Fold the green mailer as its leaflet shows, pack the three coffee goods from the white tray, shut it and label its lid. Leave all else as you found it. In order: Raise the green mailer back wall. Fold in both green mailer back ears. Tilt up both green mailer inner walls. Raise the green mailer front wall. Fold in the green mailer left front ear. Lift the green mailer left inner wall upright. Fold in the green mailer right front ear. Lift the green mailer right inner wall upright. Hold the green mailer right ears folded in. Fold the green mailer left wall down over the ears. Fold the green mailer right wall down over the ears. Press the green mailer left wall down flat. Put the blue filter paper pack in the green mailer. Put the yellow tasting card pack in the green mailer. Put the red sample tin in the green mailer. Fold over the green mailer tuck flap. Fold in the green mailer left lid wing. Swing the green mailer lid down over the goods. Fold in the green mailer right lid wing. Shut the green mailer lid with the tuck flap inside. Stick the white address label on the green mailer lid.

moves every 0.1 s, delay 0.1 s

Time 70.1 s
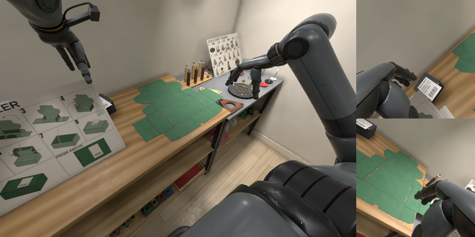C544 R560567364500600501446499584096t517487622i529606624m506607625r482607621e611577285 L426548354500600499555499416096t517513622i529394623m506393625r482393621e400524258 E467544

hold
R500498500 L500498500
R500493500e500493500 L500493500e500493500
R500486500e500486499 L500486500e500486500
R500480499e500480500 L500480499e500480500
R500476499e500478502 L500475499e501478500
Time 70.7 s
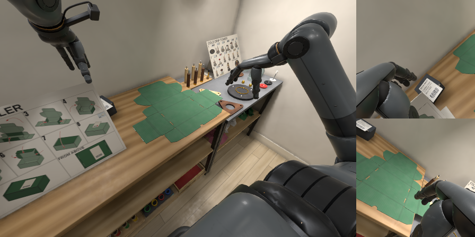C544 R560567364500600501446499584096t517487622i529606624m506607625r482607621e611577286 L426548354500600499555499416096t517513622i529394623m506393625r482393621e400524258 E467544

R500475500e500478502 L500475500e501478500
R500476500e500478502 L500477500e501478500
R500480500e500480500 L500480500e500480500
R500481500e500481499 L500480500e500481500
R500480500e500480500 L500481500e500480500
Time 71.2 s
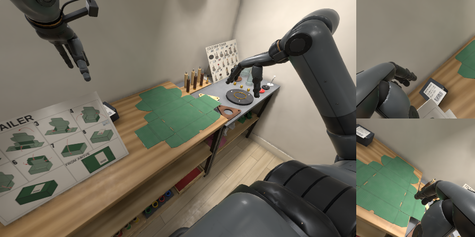C544 R560565364500600501446499584096t517487622i529606624m506607625r482607621e611577286 L427546354500600499555499416096t517513622i529394623m506393625r482393621e400524258 E467544

R500479500e500480500 L500480500e500480500
R500480500e500480500 L500480499e499480500
R500480500e500480499 L500480499e499480500
R500479499e500479500 L499478500e500478500
R500479499e500479500 L500479500e500479500
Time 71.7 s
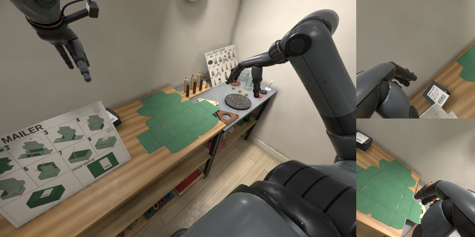C544 R560566364500600501446499584096t517487622i529606624m506607625r482607621e611577286 L426546354500600499555499416096t517513622i529394623m506393625r482393621e400524258 E467544

R500480500e500479499 L500480500e500480500
R500484500e500481497 L500484500e499481500
R500490500e500487497 L500490500e498486499
hold
hold
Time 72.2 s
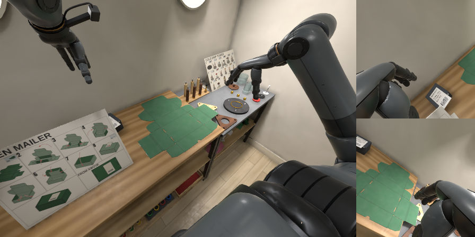C544 R560567364500600501446499584096t517487622i529606623m506607625r482607621e611578285 L427548354500600499555499416096t517513622i529394623m506393625r482393621e400525258 E467544

hold
hold
hold
L500499499501487502500
L501499499502475504500
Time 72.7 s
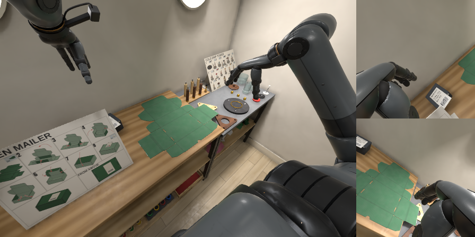C544 R560567364500600501446499584096t517487622i529606624m506607625r482607621e611578285 L426548354499600500561500421096t517513622i529394623m506393625r482393621e401523258 E467544

L502499500503470505500
L502500501503470505500
L501500500503470505500
L501500500503470505500
L501500500503470505500e536486515
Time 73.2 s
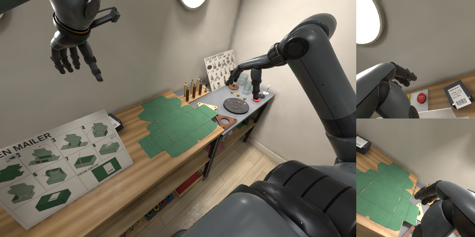C544 R560567364500600501446499584096t517487622i529606624m506607625r482607621e611578285 L426548354490599502593510465096t517513622i529394623m506393625r482393621e414518266 E467544

L501500500502472504500e538484512
L501498499502482503500
hold
R498499499
hold
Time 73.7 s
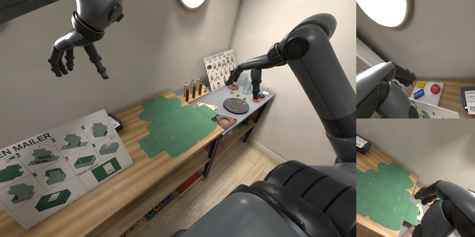C544 R560567364500600501446499584096t517487622i529606624m506607625r482607621e611578285 L427548354485599501599515492096t517513622i529394623m506393625r482393621e424514269 E467544

hold
hold
R501501501
R500506501499499500500
R497514502499498500500e496510500 L499500500
